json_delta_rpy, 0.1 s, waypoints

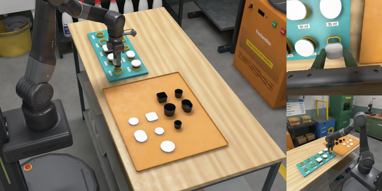R 477 163 910, 0 -1 -100, 0 -100 1, 42. Base. Camera 69 -1273 2015, 27 69 -67, 94 -35 1

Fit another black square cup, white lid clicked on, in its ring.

{"arm": {"position": {"x": 1.4, "y": 1.4, "z": -2.5}, "rotation": {"roll": 0.6, "pitch": -0.1, "yaw": 0.2}, "grip": 0.29}, "base": {"forward": -0.3, "left": -0.2, "turn_left": 0.0}}
